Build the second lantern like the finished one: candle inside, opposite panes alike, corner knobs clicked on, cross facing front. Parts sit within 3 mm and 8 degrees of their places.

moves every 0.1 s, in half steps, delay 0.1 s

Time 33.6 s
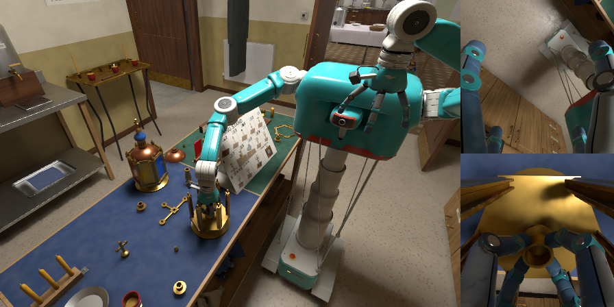C538 R481693407500600500594500534025t500481623i520500622m500520623r481500623e498615473 L591572382499600500415500552126t500573623i573500623m500427623r427500623e655552373

R503498501i476501487m501476487r523501488
Ri476501487m501476487r523501488
Ri476501487m501476487r523501488
Rt500508497i487501495m501487495r512501495
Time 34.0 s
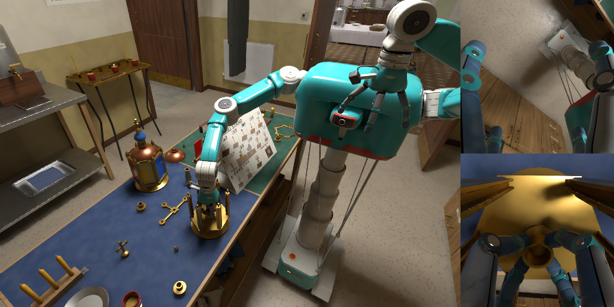C538 R481693407500600500594500534025t500481623i520500622m500520623r481500623e498615473 L591572382499600500415500552126t500573623i573500623m500427623r427500623e655552373

Rt500501500i499500500m500499500r501500500
Rt500499500i501500500m500501500r499500500
R501498502t500498500i502500500m500503500r497500500
Rt500497499i503500499m500503499r497500499
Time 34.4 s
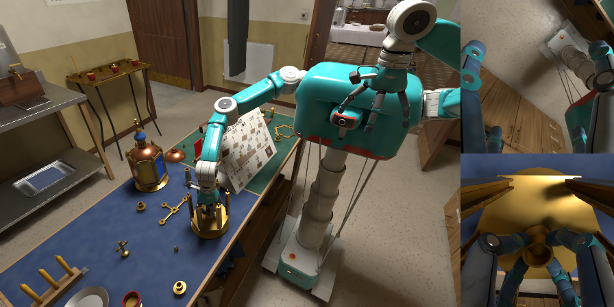C538 R481693407500600500594500534030t500479623i522500623m500522623r479500623e498615473 L591572382499600500415500552126t500573623i573500623m500427623r427500623e655552373

Rt500493500i507500500m500507500r492500500
R501490502t500493500m500506500
R501476502i504500500
R501458502i502500500
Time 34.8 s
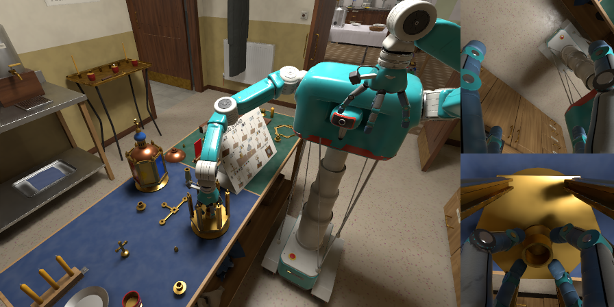C538 R481691407500600500594500534043t500472623i528500623m500528623r472500623e498614474 L591572382499600500415500552126t500573623i573500623m500427623r427500623e655552373

R501442502
R501428502
R501418502
R501414502
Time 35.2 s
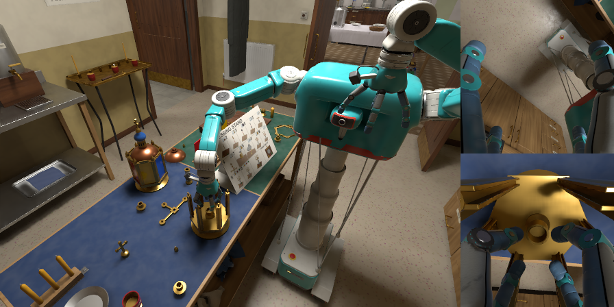C538 R481679407499600500594501534044t500471623i529500623m500529623r471500623e496608476 L591572382499600500415500552126t500573623i573500623m500427623r427500623e655552373

R501412502
R506418510
R512424525500502500500
R520438546499504498500
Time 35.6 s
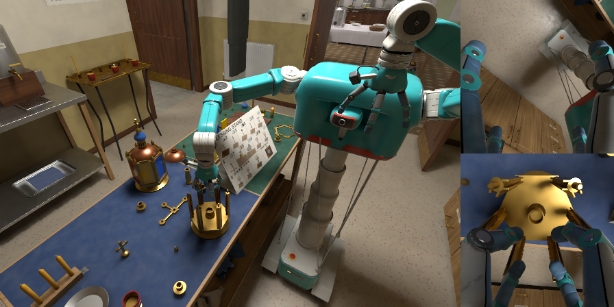C538 R482659409499600500594501534044t500471623i529500623m500529623r471500623e492597481 L591572382499600500415500552126t500573623i573500623m500427623r427500623e655552373

R526458567499504498500
R527476569500504500500
R522484552500504500500
R516492530
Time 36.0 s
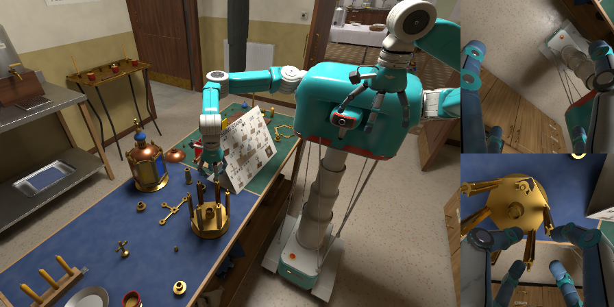C538 R487653422499600499595501531044t500471623i529500623m500529623r471500623e489592495 L591572383499600500415500552126t500573623i573500623m500427623r427500623e655552373

R507496512
hold
hold
hold
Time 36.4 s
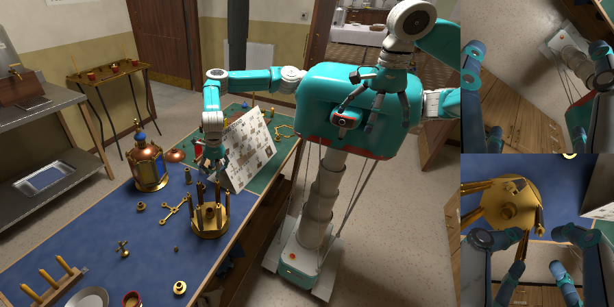C538 R487653423500600499595500530044t500471623i529500623m500529623r471500623e488592496 L591572382499600500415500552126t500573623i573500623m500427623r427500623e655552373

B499500500
B495500500
B489500500
B483500500
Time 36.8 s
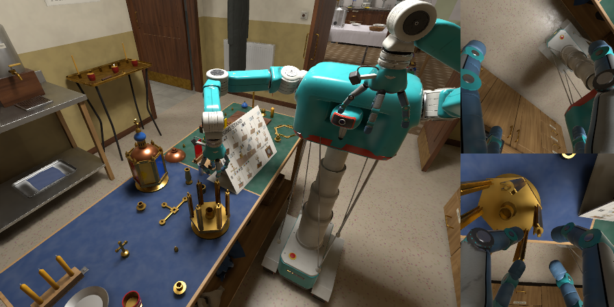C538 R488653425500600500595500530044t500471623i529500623m500529623r471500623e490592498 L592573384499600500415500552126t500573623i573500623m500427623r427500623e656552375

B477500500
B471500500
B466500500
B460500500
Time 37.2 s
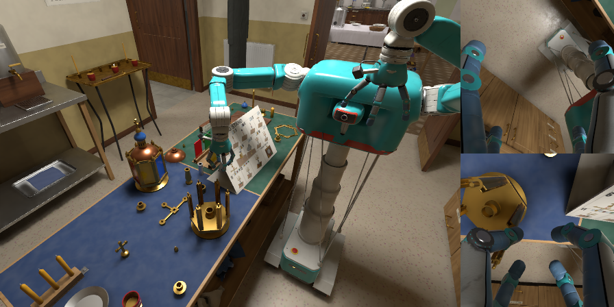C538 R495653436500600500595500530044t500471623i529500623m500529623r471500623e496592509 L598572395499600500415500552126t500573623i573500623m500427623r427500623e662552385

B455500500
B450500500
B446500500
B442500500
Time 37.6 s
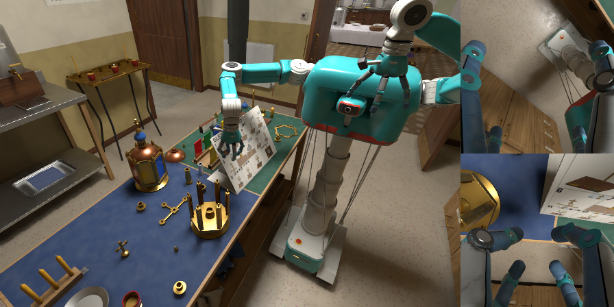C538 R506653454500600500595500530044t500471623i529500623m500529623r471500623e507592527 L610572413499600500415500552126t500573623i573500623m500427623r427500623e674552404

B438500500
B435500500
B432500500
B430500500
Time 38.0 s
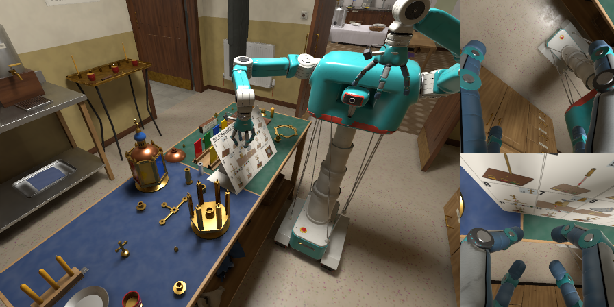C538 R521653478500600500595500530044t500471623i529500623m500529623r471500623e522592551 L624572437499600500415500552126t500573623i573500623m500427623r427500623e688552427

B428500500
B427500500
B426500500
B426500500
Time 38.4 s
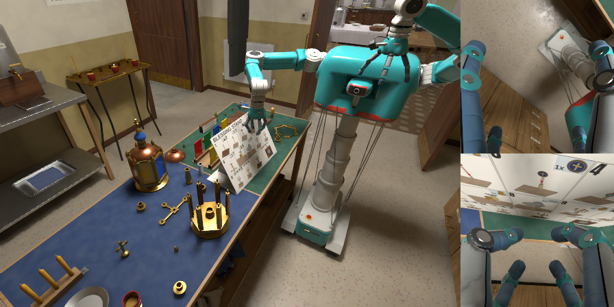C538 R537653505500600500595500530044t500471623i529500623m500529623r471500623e538592578 L641572464499600500415500552126t500573623i573500623m500427623r427500623e705552455

B427500500
B428500501
B429500501
B430500501
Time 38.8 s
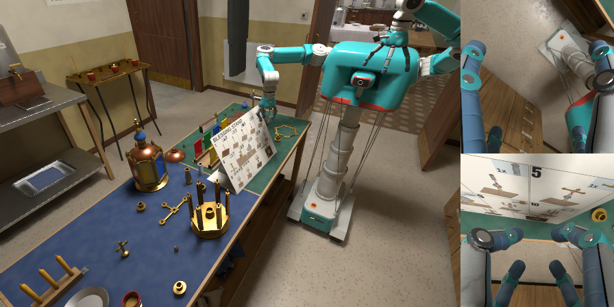C538 R554653532500600500595500530044t500471623i529500623m500529623r471500623e555592605 L657572491499600500415500552126t500573623i573500623m500427623r427500623e721552481

B433500501
B436500501
B438500501
B442500501
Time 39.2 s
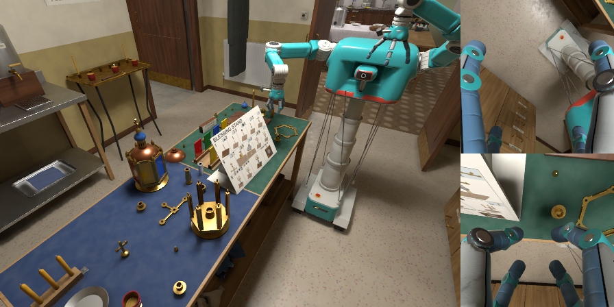C538 R567653553500600499595500531044t500471623i529500623m500529623r471500623e566592623 L671572512499600500415500552126t500573623i573500623m500427623r427500623e733552500

B447500501
B451500500
B455500500
B461500500
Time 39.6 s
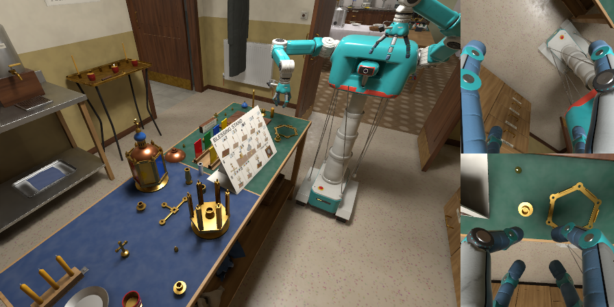C538 R580653575500600499595500531044t500471623i529500623m500529623r471500623e581592647 L684572534499600500415500552126t500573623i573500623m500427623r427500623e747552524

B466500500
B471500500
B477500500
B484500500
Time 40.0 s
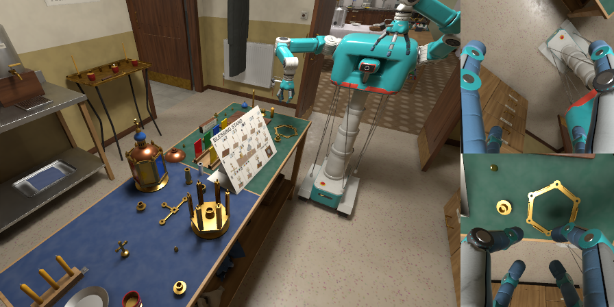C538 R587653586500600499595500531044t500471623i529500623m500529623r471500623e588592658 L691572545499600499415500552126t500573623i573500623m500427623r427500623e754552535

B489500500
hold
hold
hold
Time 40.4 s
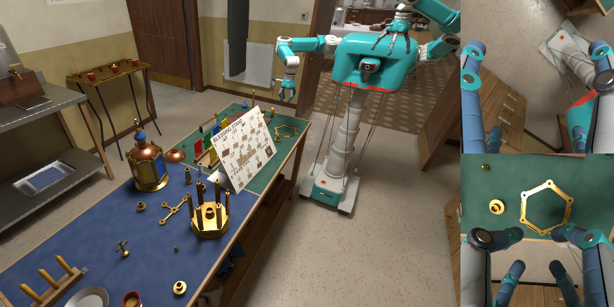C538 R588653588500600499595500531044t500471623i529500623m500529623r471500623e589592661 L692572547499600499415500552126t500573623i573500623m500427623r427500623e756552538

hold
hold
R499504520t500502500i498500500m500498500r502500500
R495514538t500505499i494500499m500493498r507500498
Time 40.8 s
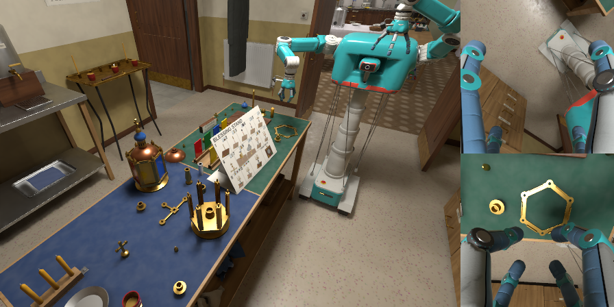C538 R588654589500600500595500531044t500472623i528500623m500528623r471500623e589592662 L692572547499600500415499552126t500573623i573500623m500427623r427500623e756552538

R491524561t500502500i498500500m500498500r502500500
R490530579t500506498i492500497m500491497r509500497
R488536590t500499501i501500501m500502501r498500501
R487540595i502500501
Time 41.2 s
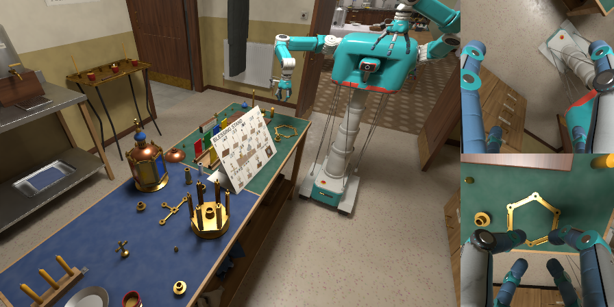C538 R586659602500600499595501531033t500476622i523500622m500523622r477500622e588592672 L692572547499600500415500552126t500573623i573500623m500427623r427500623e756552537

R486540597
R486540597t500498500
R487542595r499500500
R488546592
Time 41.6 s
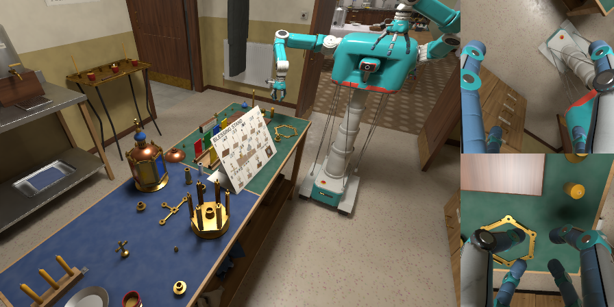C538 R582670625500600499595500530040t500473623i526500623m500526623r474500623e591588692 L692572547499600500415500552126t500573623i573500623m500427623r427500623e756552537

R487548584
R489548573502500499500
R493542550
R496532527
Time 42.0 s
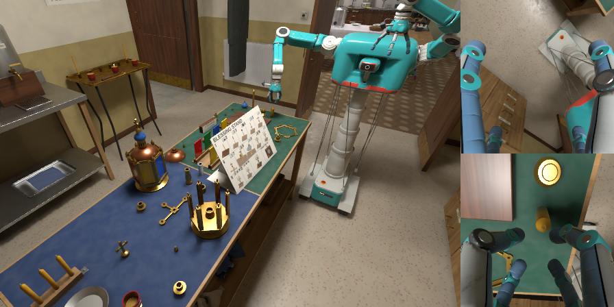C538 R579681641500600500595500530040t500473623i526500623m500526623r473500623e594587699 L692572547499600500415500552126t500573623i573500623m500427623r427500623e756552537

R500516511
R501504504
hold
hold
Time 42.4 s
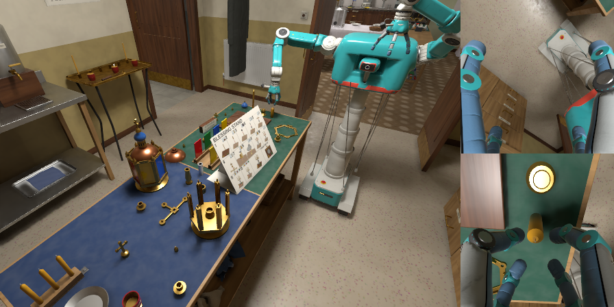C538 R579683642500600500595500530040t500473623i526500623m500526623r473500623e594587699 L692572547499600500415500552126t500573623i573500623m500427623r427500623e756552537

hold
R502510495
R503524492500502500500
R502536495
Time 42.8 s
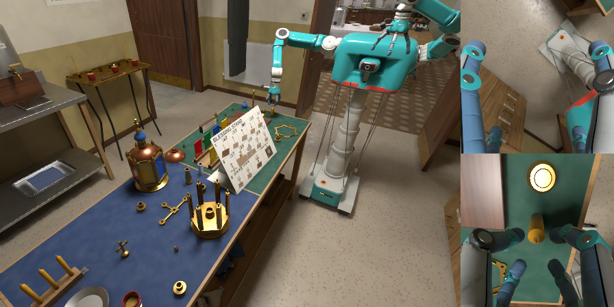C538 R579686641500600500595500530040t500473623i526500623m500526623r473500623e593590698 L692572547499600500415500552126t500573623i573500623m500427623r427500623e756552537

R501542497
R501536502
R503524501
R502516499
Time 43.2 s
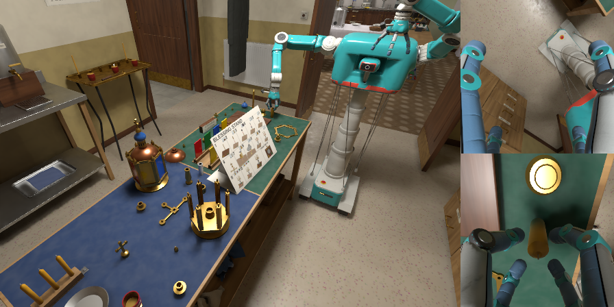C538 R580694641500600500596500529040t500473623i526500623m500526623r473500623e592595696 L692572547499600500415500552126t500573623i573500623m500427623r427500623e756552537

R500514500
hold
R501500502
hold
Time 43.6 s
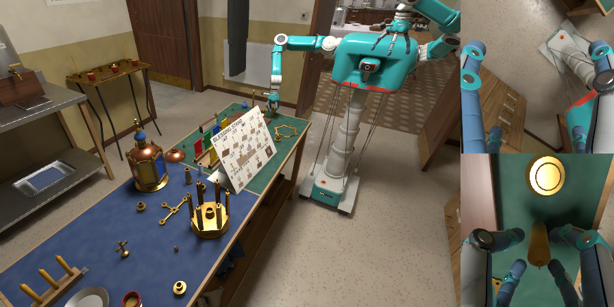C538 R580696640500600500596500529040t500473623i526500623m500526623r473500623e592596695 L692572547499600500415500552126t500573623i573500623m500427623r427500623e756552537

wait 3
R501498502
hold
hold
R501498502t500505500i495500500m500495500r505500500
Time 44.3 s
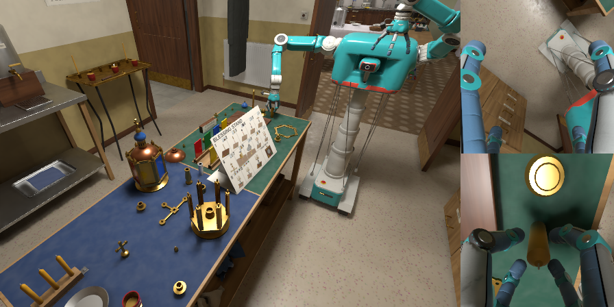C538 R580696641500600500596500529040t500473623i526500623m500526623r473500623e592596695 L692572547499600500415500552126t500573623i573500623m500427623r427500623e756552537

hold
R501498502t500505500i495500500m500495500r505500500
Rt500505500i495500500m500495500r505500500
R501498502t500505500i495500500m500495500r505500500
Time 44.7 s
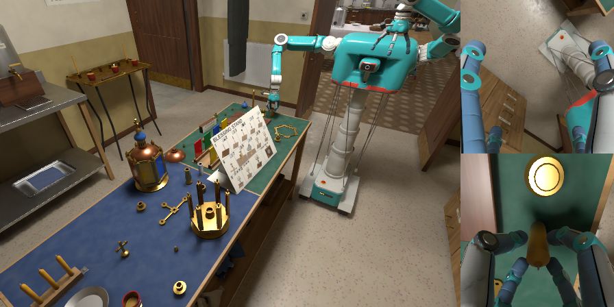C538 R580696641500600500596500529031t500478623i522500623m500522623r477500623e592596695 L692572547499600500415500552126t500573623i573500623m500427623r427500623e756552537

Rt500505500i495500500m500495500r505500500
Rt500505500i495500500m500494500r506500500
Rt500505500i495500500m500494500r506500500
Rt500503499i496500498m500495498r505500498
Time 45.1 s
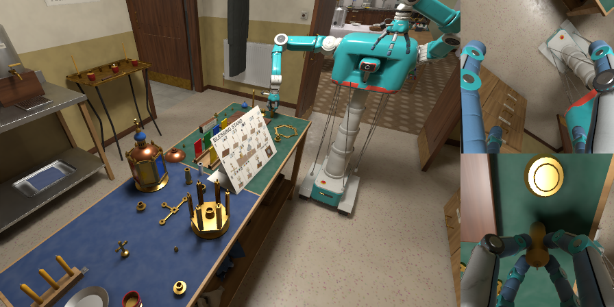C538 R580696641500600500596500529021t500483624i517500624m500518624r482500624e592596696 L692572547499600500415500552126t500573623i573500623m500427623r427500623e756552537

Rt500509495i486500493m500486492r514500492
Rt500515491i478500487m500477486r522500486
Rt500517490i476500485m500475485r524500485
R503492501
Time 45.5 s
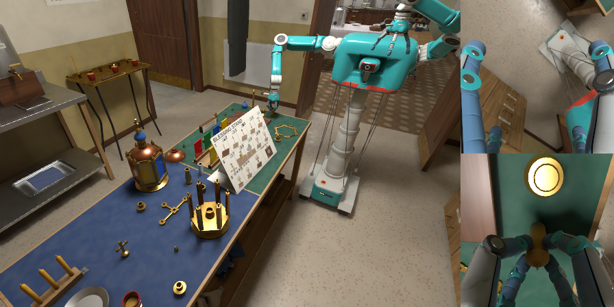C538 R579696641500600500596500529018t500485623i516500623m500516623r484500623e592596696 L692572547499600500415500552126t500573623i573500623m500427623r427500623e756552537

R503480501m500476485
R500462500t500515491
R500446500
R501426491
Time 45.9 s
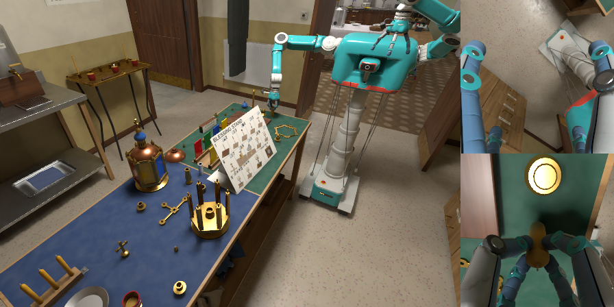C538 R580691641500600500596500529018t500485623i516500623m500516623r484500623e593592697 L692572547499600500415500552126t500573623i573500623m500427623r427500623e756552537

R502408478
R502402461
R501408446e496474478
R501416431e490492468
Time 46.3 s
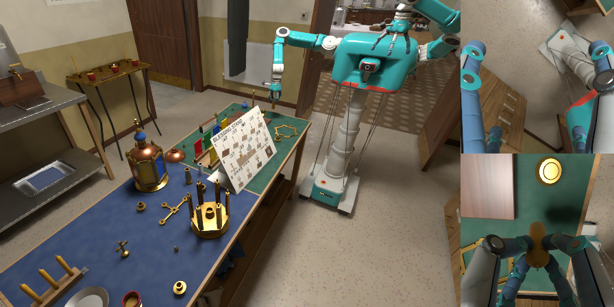C538 R580675636500600500596500529018t500485623i516500623m500516623r484500623e593586698 L692572547499600500415500552126t500573623i573500623m500427623r427500623e756552537

R501422418e485508454
R501432414e482514443
R501440408500498500500e482512425
R502446405
